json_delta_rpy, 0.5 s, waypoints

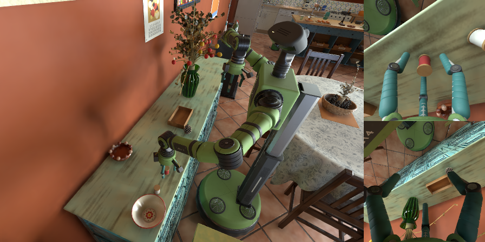R 255 -1 343, 0 0 -100, 0 100 0, 102. L 444 426 26, 0 0 -100, 0 100 0, 71. Camera 238 922 830, 22 -73 -65, -94 -34 7

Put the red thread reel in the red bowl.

{"right": {"position": {"x": 0.2, "y": 0.1, "z": -0.3}}, "left": {"position": {"x": 0.1, "y": -0.2, "z": 0.1}, "grip": 0.00}}
